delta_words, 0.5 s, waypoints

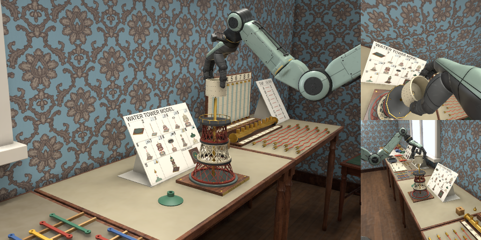R 139 178 1470, 2 100 3, -43 -2 90, 73, tips 19 9 149, 31 101 150, 8 101 150, -13 51 67. Base. Camera 1348, 0 22 98, 100 -1 0

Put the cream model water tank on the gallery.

R left 1 down 50 near 1 tipright 1 close 15t500520499i499490499m501490498r500499501 B500500500
